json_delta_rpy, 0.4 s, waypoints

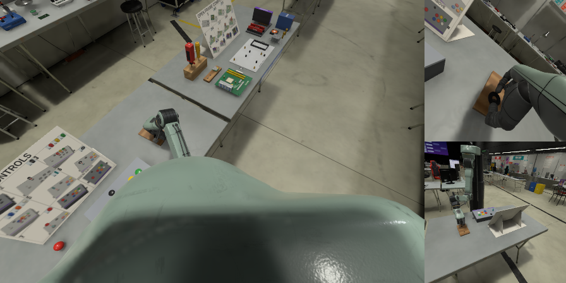R 601 141 838, 0 0 -100, 72 70 0, 17, tips 23 30 129, 23 80 131, 8 53 79, -13 50 71. Base. Camera 92 -19 1616, 44 -14 -89, -30 -95 0

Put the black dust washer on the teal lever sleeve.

{"arm": {"position": {"x": -67.4, "y": 52.5, "z": 30.0}, "rotation": {"roll": 0.8, "pitch": -1.7, "yaw": -4.4}, "grip": 0.02, "thumb": {"thumb_x": 0.4, "thumb_y": 2.8, "thumb_z": -1.4}, "index": {"index_x": 0.0, "index_y": -3.8, "index_z": -2.0}, "middle": {"middle_x": 0.0, "middle_y": -0.1, "middle_z": 0.0}, "ring": {"ring_x": 0.0, "ring_y": 0.9, "ring_z": -1.7}}}
